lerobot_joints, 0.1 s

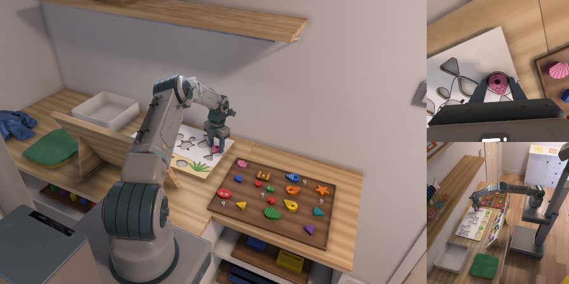R joints -22 73 -25 58 30 54 13, 717 122 37, 0 0 -100, -29 -96 0, 48. Torso joints 611. Base. Camera -262 -325 861, 73 34 -59, 44 -90 2
{"j1.pos": -22.2, "j2.pos": 73.4, "j3.pos": -25.4, "j4.pos": 58.0, "j5.pos": 30.2, "j6.pos": 54.2, "j7.pos": 12.9, "grip.pos": 44, "t1.pos": 611.3, "forward.pos": 0.0, "left.pos": 0.0, "turn_left.pos": 0.0}

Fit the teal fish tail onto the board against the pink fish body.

{"j1.pos": -22.2, "j2.pos": 73.3, "j3.pos": -25.4, "j4.pos": 58.0, "j5.pos": 30.2, "j6.pos": 54.3, "j7.pos": 12.9, "grip.pos": 50, "t1.pos": 611.3, "forward.pos": 0.0, "left.pos": 0.0, "turn_left.pos": 0.0}
